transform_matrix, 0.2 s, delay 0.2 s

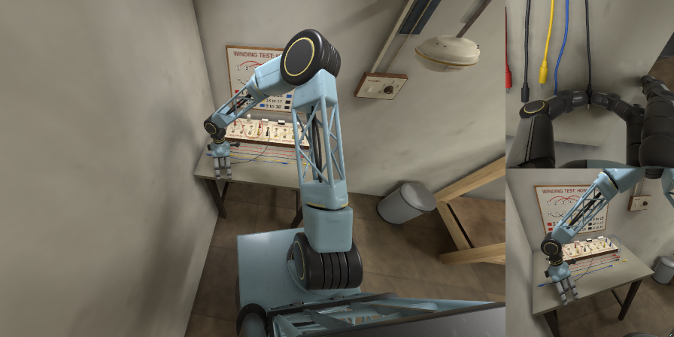R 622 291 13, -7 0 -100, -100 1 7, 3, tips 0 -15 159, 30 96 176, 0 11 161, -30 95 176. Base. Camera 13 195 787, 58 -7 -81, -12 -99 0
matrix: -0.006 -0.998 -0.069 0.622 -1.000 0.005 0.004 0.291 -0.004 0.069 -0.998 0.013; gripper: 0.003; thumb: 0.000 -0.015 0.159; index: 0.030 0.096 0.176; middle: 0.000 0.011 0.161; ring: -0.030 0.095 0.176
base: 0.000 0.000 0.000

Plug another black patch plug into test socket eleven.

matrix: -0.007 -0.997 -0.071 0.622 -1.000 0.006 0.004 0.291 -0.003 0.071 -0.997 0.005; gripper: 0.000; thumb: 0.000 0.001 0.149; index: 0.030 0.095 0.177; middle: 0.000 -0.013 0.145
